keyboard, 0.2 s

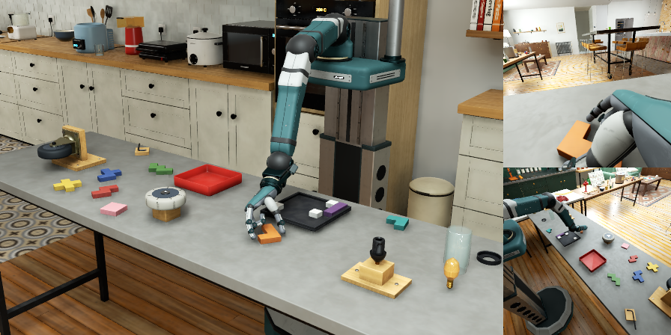R 39 691 1458, 28 71 -65, -92 0 -39, 49, tips 15 3 125, 15 89 125, 6 44 68. Base. Camera 1561, 0 33 95, 100 1 0

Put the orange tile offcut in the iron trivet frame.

> r17 w1 i3 q2 j1 z19 thumb 0 -15 -2 index 0 15 -2 middle 0 -1 4
